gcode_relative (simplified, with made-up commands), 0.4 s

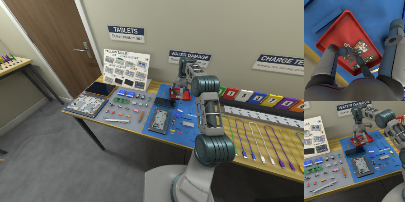R 699 -77 26, 0 0 -100, 6 100 0, 23, tips 0 -22 157, 117 0 144, 0 21 157, -118 0 144. Base. Camera 21 161 632, 70 -2 -72, -3 -100 0

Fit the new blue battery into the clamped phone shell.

G91 G1 X-17.5 Y3.3 Z25.8 A0.0 B0.0 C-2.6 S28.6
M100 (ring) -2.2 0.0 -1.8
